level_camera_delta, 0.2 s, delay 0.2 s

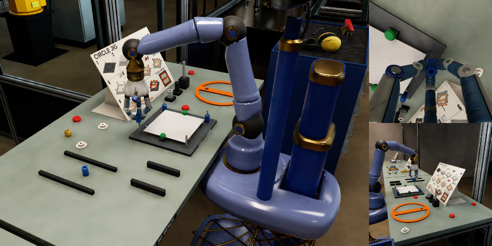R -166 649 1094, 0 100 0, -90 0 44, 15, tips 0 -14 147, 15 8 146, -14 8 147. Base. Camera 747, 0 53 85, 100 0 0

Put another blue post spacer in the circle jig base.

R502509500500500500485t500506497i493495496m508495496 B500500500
